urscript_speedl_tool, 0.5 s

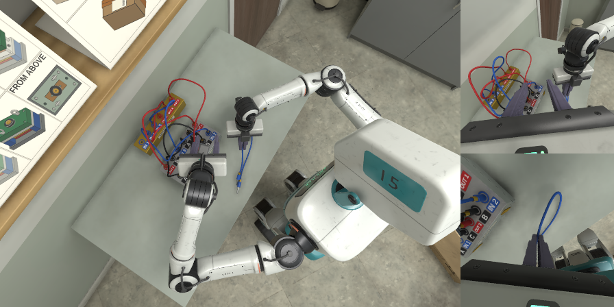R 47 985 257, -1 98 -22, 100 2 7, 5. L -78 769 222, 0 71 71, 100 0 0, 50. Base. Camera 1085, 0 97 22, 100 0 0

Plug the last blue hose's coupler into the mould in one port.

speedl(in_tool([-0.003, 0.022, -0.228, 0.00, 0.37, -0.48]), a=5) # right
rq_move(255) # right
speedl(in_tool([0.000, 0.000, 0.000, 0.00, 0.00, 0.00]), a=5) # left
rq_move(156) # left
set_base([0.000, 0.000, 0.000])
